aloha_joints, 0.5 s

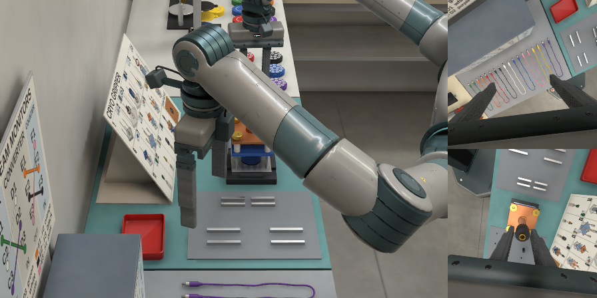R joints 109 26 -89 100 -72 96 -40, 569 -80 1038, 0 0 -100, 91 42 0, 39. L joints 162 64 -134 87 -65 116 -163, 452 560 1212, 0 0 -100, 0 -100 0, 128. Torso joints 610. Base. Camera 105 1450 1979, 27 -77 -58, -94 -34 1
[2.834, 1.126, -2.335, 1.516, -1.128, 2.017, -2.847, 1.00, 1.901, 0.451, -1.562, 1.740, -1.252, 1.667, -0.700, 0.30, 0.610, 0.000, 0.000, 0.000]

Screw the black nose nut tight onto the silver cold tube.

[2.834, 1.124, -2.335, 1.512, -1.127, 2.019, -2.849, 1.00, 1.821, 0.444, -1.446, 1.739, -1.306, 1.759, -1.879, 0.30, 0.609, 0.000, 0.000, 0.000]
